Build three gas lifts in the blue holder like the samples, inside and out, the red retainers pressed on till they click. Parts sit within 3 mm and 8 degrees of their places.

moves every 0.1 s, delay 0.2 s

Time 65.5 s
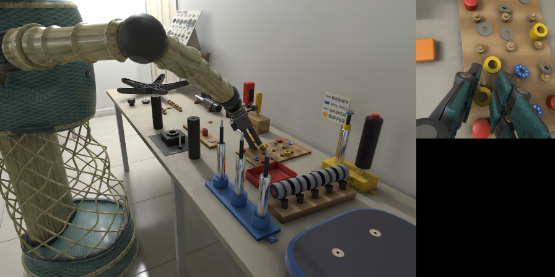C525 R548624523550586506513500401022e459515433

R481461469
R479463466500498501500
R479464466500498501500
R479463466500498501500
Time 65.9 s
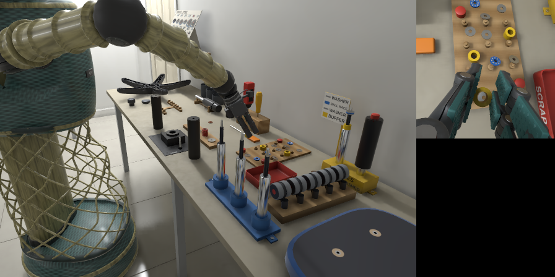C525 R540607510550586508515500401022e448504418

R478464466500497501500
R478465466
R478465465500498500500e461489465
R478466464500497500500e459493465
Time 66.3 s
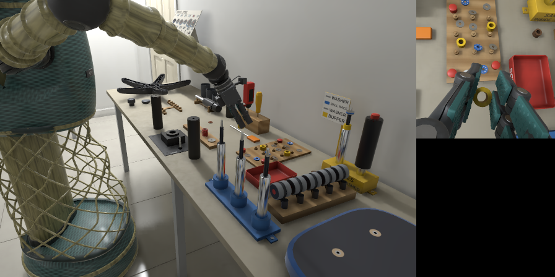C525 R531591495550586510518500402022e432495403

R477468463500497501500e458493468
R477469463499498501500e457497469
R476470463499498500500
R476472461500497500500
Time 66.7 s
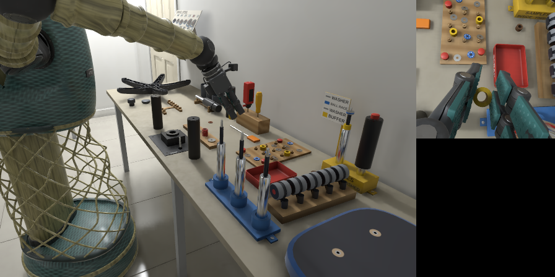C525 R521576479549586511522500402022e413493388

R475477459500497501500
R476484461500498501500
R482495470
R488505480
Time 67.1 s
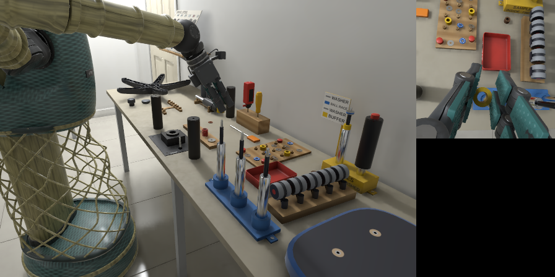C525 R510566461549586513526500403022e392497375

R494507491
hold
hold
hold
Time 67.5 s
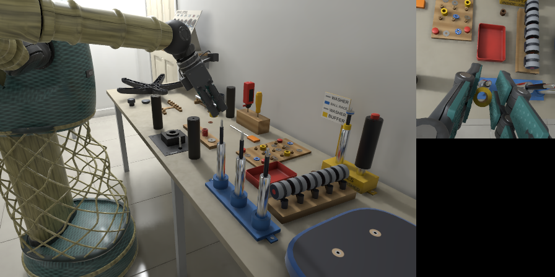C525 R506568456549586513526500403022e387500372

R512502499
R522504498
R517509500
R505511500
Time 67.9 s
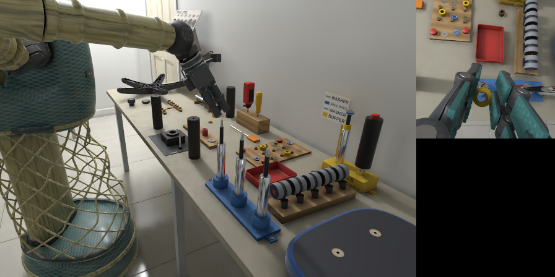C525 R511569455548587513526500403022e390499374

R499512500
R499513500
R500513501
R500512501
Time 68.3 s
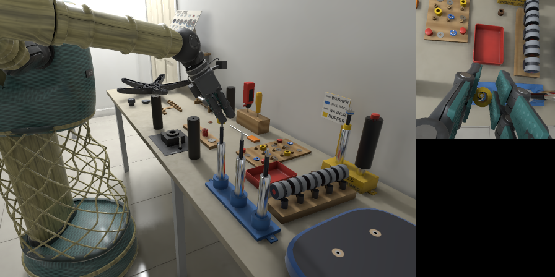C525 R512574455549586513526500403022e392500374

R499519500
R499528500
R500528501e506510500
R500522501e505509500
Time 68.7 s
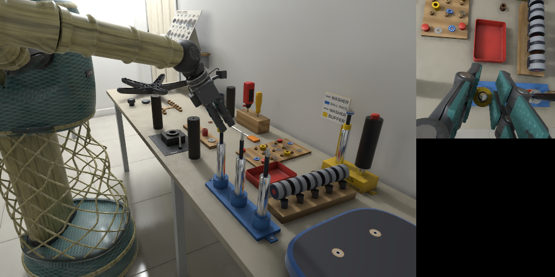C525 R512583455548587513526500403022e394502374

R499511500e503507500
R499503501e500502499
hold
hold
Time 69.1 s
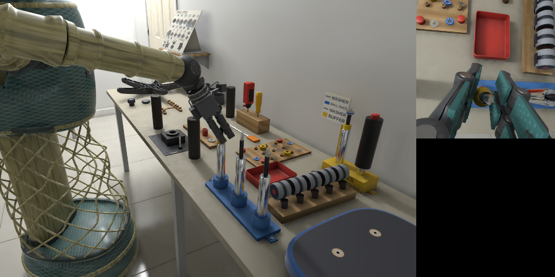C525 R512590455549586513526500403022e396505374

R500499500500500500510
R500499500500500500508
hold
hold
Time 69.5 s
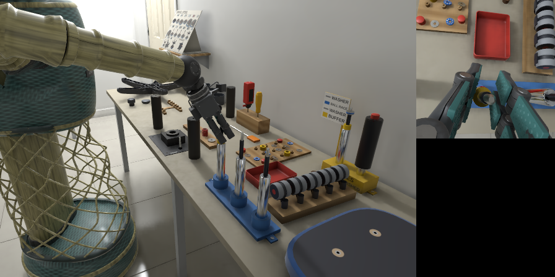C525 R512590455549586513526500403031e396505374

hold
hold
R500484501
R500468501
R500457501
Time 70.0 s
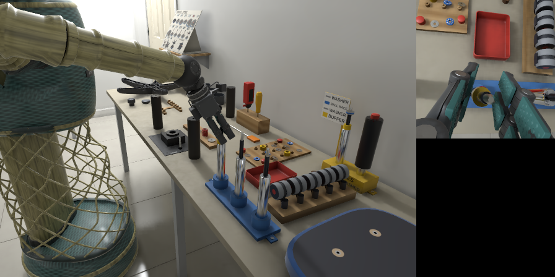C525 R513587455549586513526500403030e395504374

R501455502
R506467505
R514485511
R524504520
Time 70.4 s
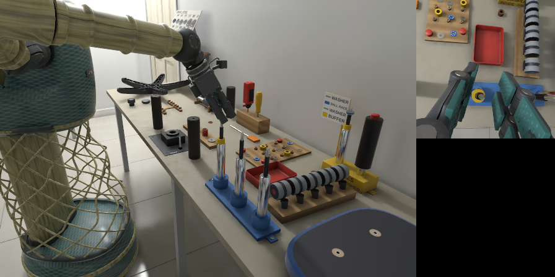C525 R513570456549586513526500403030e393498375

R532518526
R536525529e545499526
R536527530e545502528
R536528530e545503531
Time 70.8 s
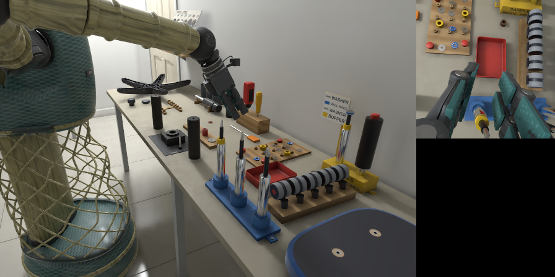C525 R527575466548587513526500403030e409495384

R537528530e544507532
R537528531e542511532
R536529530
R536529529
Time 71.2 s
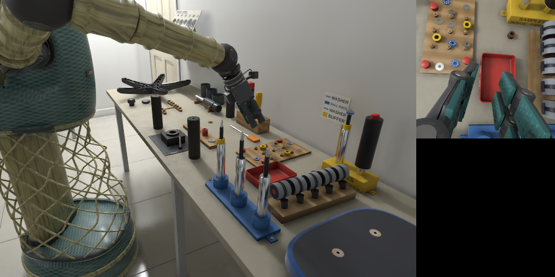C525 R543588480548587513526501403030e429498398

R536528530
R537528530499500499500
R537528530
R536528530
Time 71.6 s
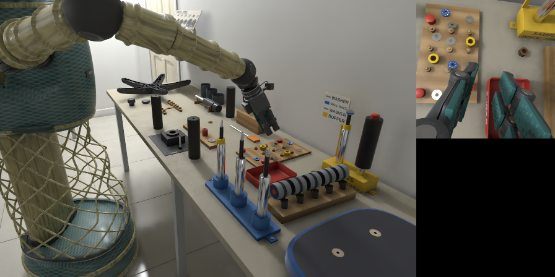C525 R559600493548587513526500403030e446504415

R536529530
R536531529
R533531527
R524529520
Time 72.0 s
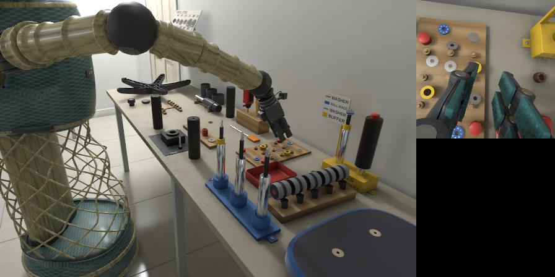C525 R576613506547587513526500403030e459515433

R514524511
R506514504
hold
R500500500
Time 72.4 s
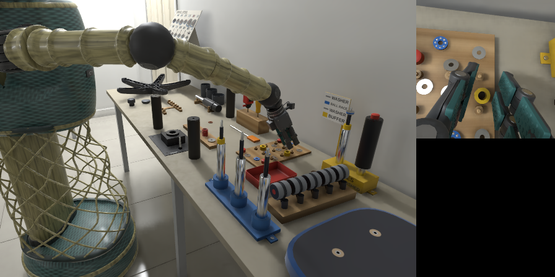C525 R583624512548587513526500403030e464524443

hold
R500502500
R500510498
R500517497
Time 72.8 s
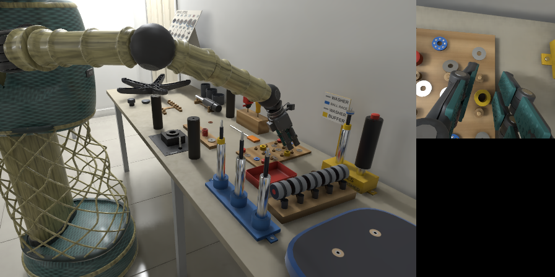C525 R583624512548587513526500403030e464524443

R500517498
R500511500
R500504500
hold
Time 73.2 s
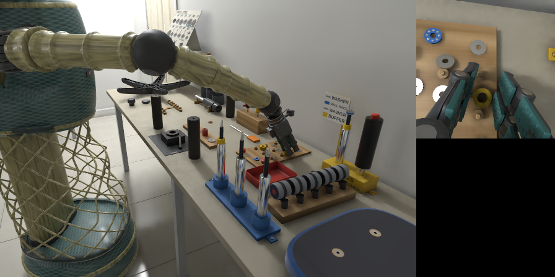C525 R583631511548587513526500403030e465528443

hold
R500500500500500500487
hold
hold
hold
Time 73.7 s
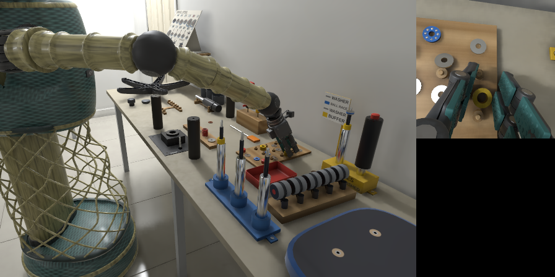C525 R583631511548587513526500403027e465528443

hold
hold
R499486499
R496473496
R489464487
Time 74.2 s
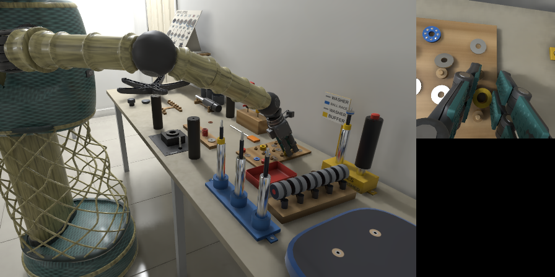C525 R583629511548587513526500403024e465527443

R481464478
R476466470
R474469468
R474469468
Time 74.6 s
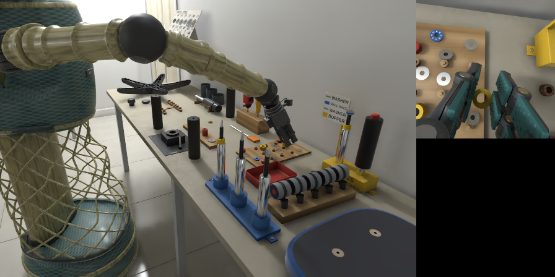C525 R576613502549586513526500403023e458515430

R473469467
R473470467
R473471467
R473471467
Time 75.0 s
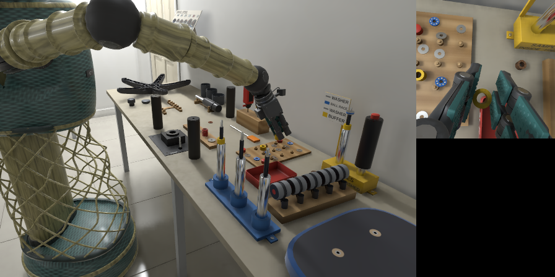C525 R564600487549586513526500403023e445505414

R473470467
R473470467e465491467
R473472466e463494467
R473473465e463496469
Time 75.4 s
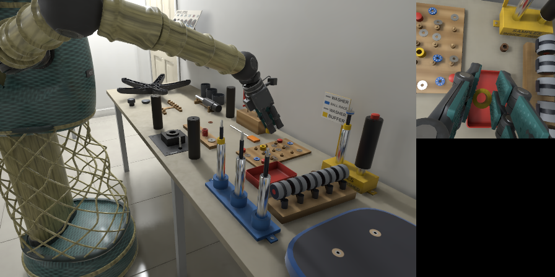C525 R552587473549586513526500403023e430499399

R472474465e462496471
R471474465
R471476465
R471478464
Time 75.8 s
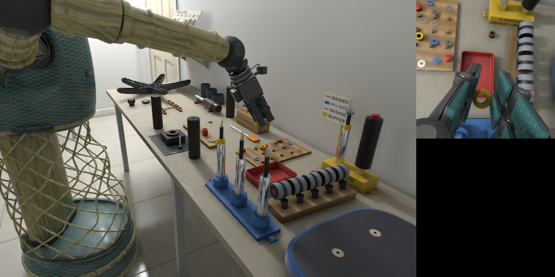C525 R540575457549586513526500403023e413498386

R470481463
R469485462500499501500
R471490464
R478500472
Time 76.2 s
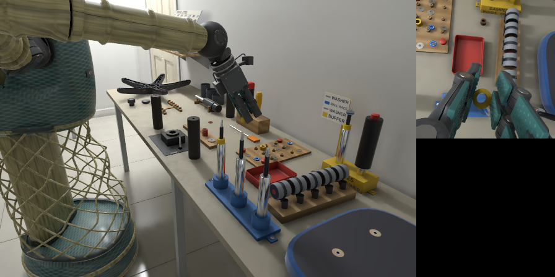C525 R526566440549586513526500404023e394500375

R486508483
R493507492
hold
hold
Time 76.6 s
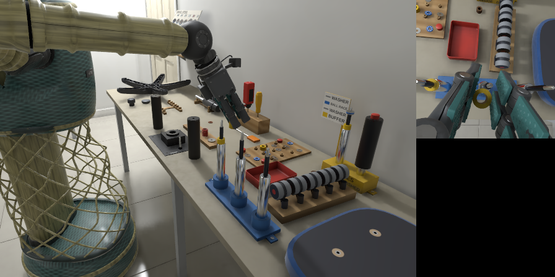C525 R519568432548587513527500404023e385505370

hold
R507501500
R514502499
R516502499
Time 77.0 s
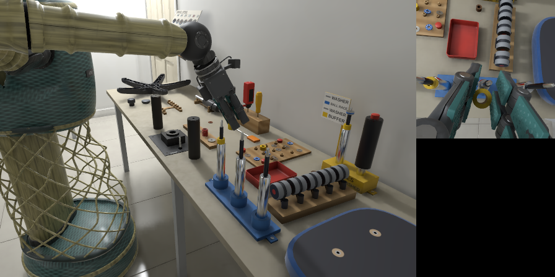C525 R520568431548587513527500404023e386504370

R514502500
R508506500
R502511500
R499514500
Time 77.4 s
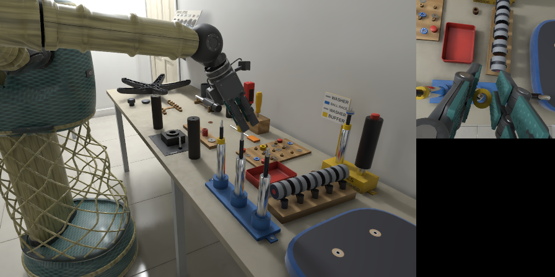C525 R526570431548587513527500404023e390503372

R499514500
R500512501
R500511501
R499519501e502509499
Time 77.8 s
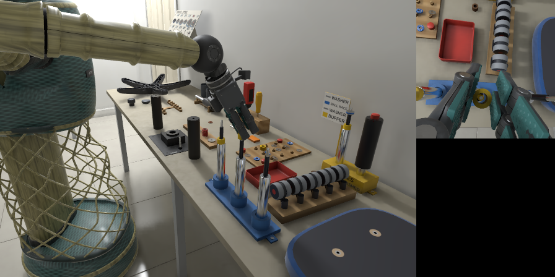C525 R526576431548587513527500404023e391505372

R499528501
R500529500
R500522500
R499512501
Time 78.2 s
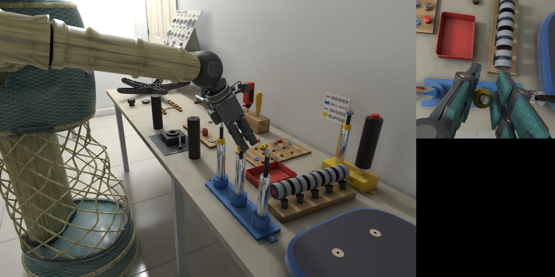C525 R526587431548587513527500404023e393508372

hold
R500499501
hold
hold
hold
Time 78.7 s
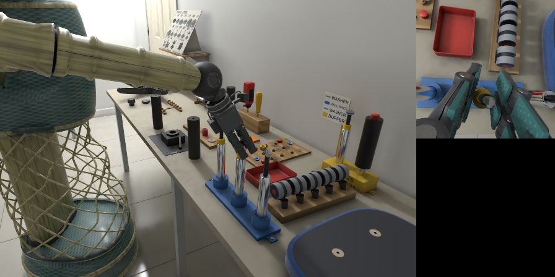C525 R526590431548587513527500404023e393509372

R500499501500500500510
R500499501500500500507
hold
hold
hold
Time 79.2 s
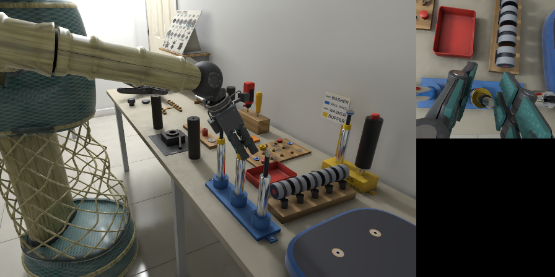C525 R526590431548587513527500404030e394509372

hold
R500485500
R500468500
R499455501
R500453503
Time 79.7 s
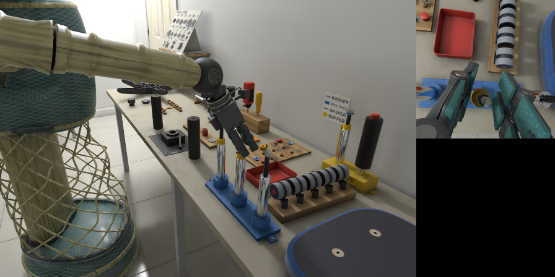C525 R526583431548587513527500404030e392507372

R503463508
R506478516
R511496529
R514510540500499500500
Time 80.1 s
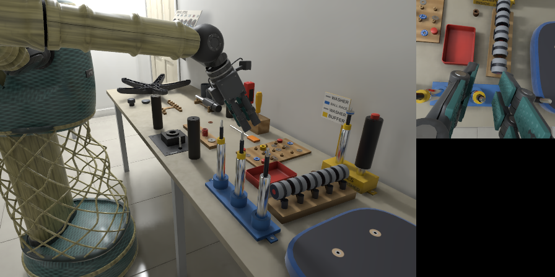C525 R527567434548587513527500404030e392502374

R516519545500498500500e534496518
R516522546500498500500e536499520
R515524546500498500500
R516524547500498499500
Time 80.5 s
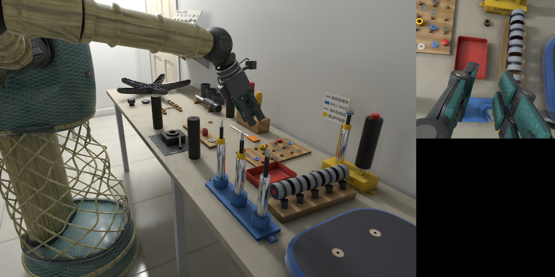C525 R534574453547587514529500404030e407499382

R516525546500498499500
R515525545500498500500
R515526545500498500500
R515527544500497499500
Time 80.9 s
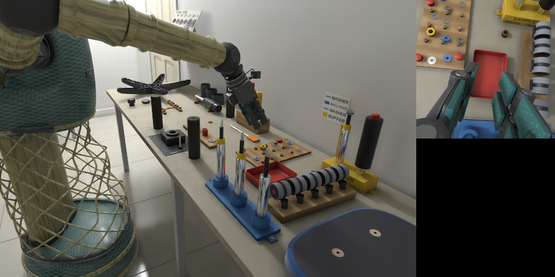C525 R541586473547587515531500405030e424498394

R515527544
R515526544500498499500
R515527544500498500500e532515532
R515527544500498500500
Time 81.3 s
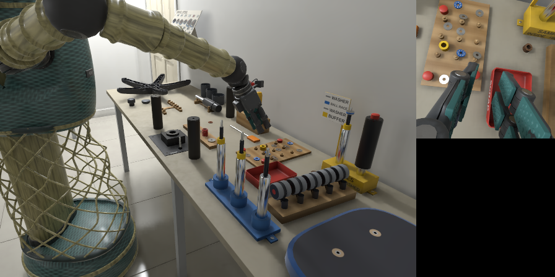C525 R548598493547587517535500406030e439502408

R516528544501498499500
R516528543500498499500
R515529541500498500500
R513530539500498500500
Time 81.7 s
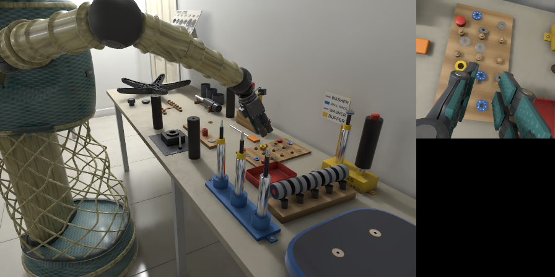C525 R556610513546587519538500407030e453509424

R510528528500499499500
R506523516
R502513506
hold
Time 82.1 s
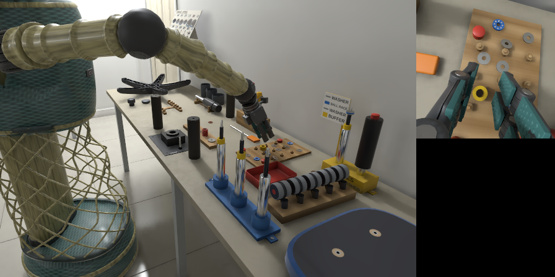C525 R560623526546587519539500408030e461517436

R500500500
hold
R500502499
R501509498
R501517497
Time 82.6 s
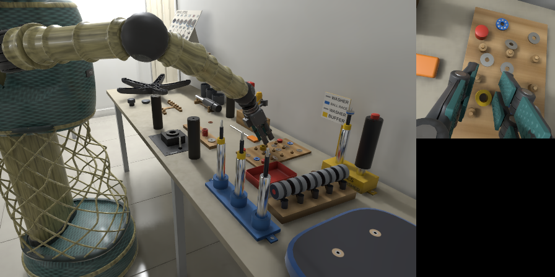C525 R560624526546587519539500408030e461518437

R501517498
R500510499
R499504500
hold
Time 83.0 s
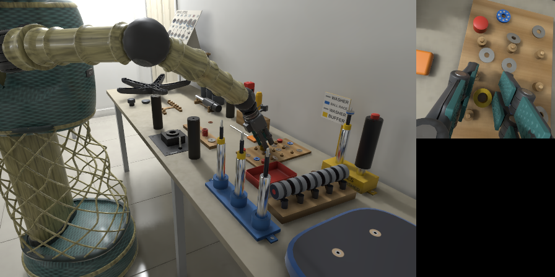C525 R561630525546587519539500408030e462521437

hold
R500500500500500500487
hold
hold
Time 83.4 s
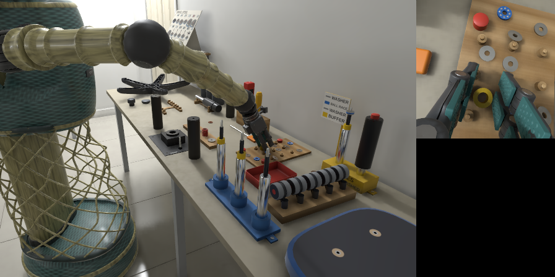C525 R561631525546587519539500408030e462522437

hold
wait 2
R500485498
R499471493
R495465480500503500500
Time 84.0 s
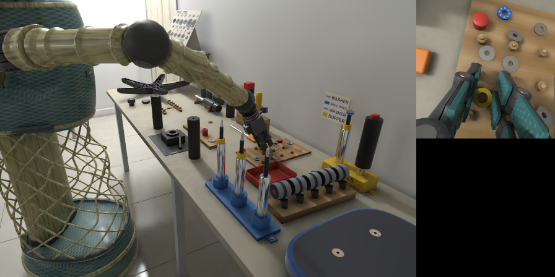C525 R560630525546587519539500408023e461520436

R491467466500507500500
R491469456500511500500
R490472453500514501500e478481469
R489473453500515501500e477484469
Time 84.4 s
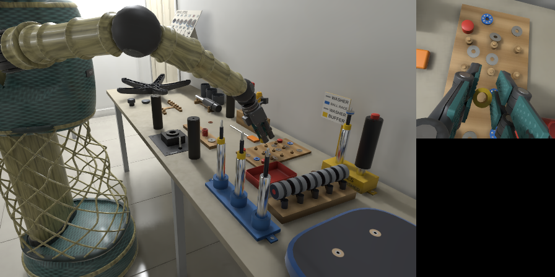C525 R558616514548586516532500405023e454510425

R489474452500516501500
R490474452500516500500
R490475452499516500500
R489475451499516501500
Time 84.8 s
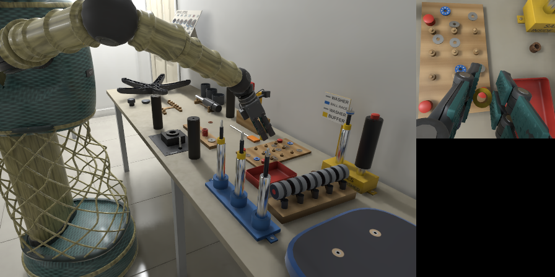C525 R553604492550586505510501400023e444503412

R489475451500516501500
R489475451500516501500
R489475451499517500500
R490476451499517500500e477493481
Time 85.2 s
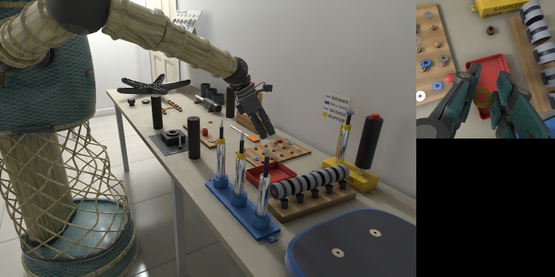C525 R548593471550587494486501401023e432497402

R490476451499516501500
R489476450500516501500
R489476450500516500500
R488477451499516500500
